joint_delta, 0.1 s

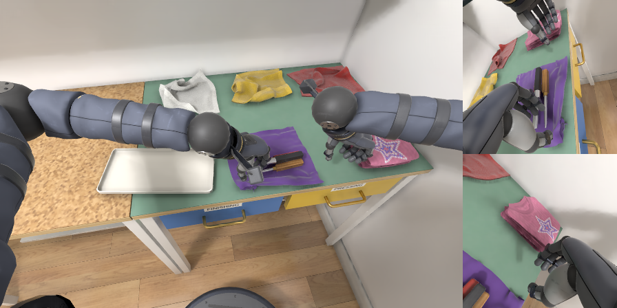R joints 88 42 -98 113 -121 109 -46, 502 -234 890, 0 0 -100, 43 -90 0, 30, tips 15 24 124, 21 69 125, 4 69 126, -12 70 122, -28 72 109. L joints 84 30 -98 120 51 -58 54, 443 -18 870, 0 0 -100, -69 72 0, 35, tips 15 -22 125, 21 -72 125, 4 -71 125, -13 -71 121, -28 -74 109. Torso joints 638. Base. Head 5 52. Camera 125 6 1343, 61 5 -79, 9 -100 0

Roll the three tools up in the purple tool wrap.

R522453446506546495600501t500500500i500500501m500500500r500500500l500500500 L506522483497543563397499t500500500i500500500m500500501r500500500l499500500 T502 B500500500
